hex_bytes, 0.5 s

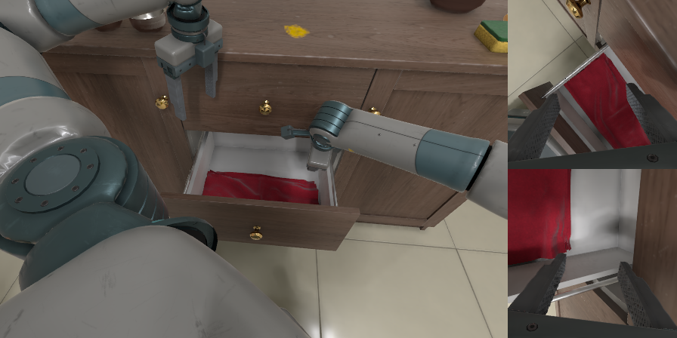R 176 557 499, 10 87 47, 23 -48 84, 70. L -134 369 496, -12 99 11, 58 -2 81, 90. Camera 1083, 0 78 63, 100 0 0

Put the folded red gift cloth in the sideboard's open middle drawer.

80C91360D80080080074586280D5C48008008004CD
